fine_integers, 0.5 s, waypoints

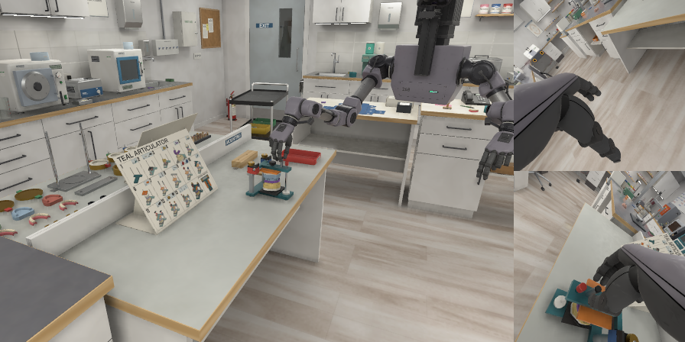R 721 -326 178, 1 -3 -100, 100 0 1, 26, tips 15 26 124, 22 66 125, 5 67 125, -11 40 61, -27 38 55. L 470 360 214, 0 0 -100, -98 17 0, 96, tips 15 10 124, 26 -103 125, 5 -104 125, -11 -40 66, -27 -37 59. Base. Camera 1819 441 650, -72 -59 -37, -63 77 0
72074,-32566,17810,22001,21988,-183,2579,1479,2574,12413,2218,6610,12484,500,6698,12485,-1143,4026,6074,-2726,3822,5513,46968,36031,21403,-20165,24063,-59,9600,1484,1001,12370,2570,-10327,12484,500,-10403,12540,-1130,-4000,6570,-2701,-3744,5945,0,0,0

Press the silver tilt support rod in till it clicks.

71484,-32792,19610,22041,22019,377,2601,1478,2658,12412,2227,6748,12486,500,6724,12486,-1143,4026,6574,-2726,3722,5913,46966,36031,21390,-20166,24063,-60,9600,1493,1016,12384,2580,-10329,12482,500,-10453,12543,-1139,-3999,6579,-2736,-3782,5903,29,-5,0
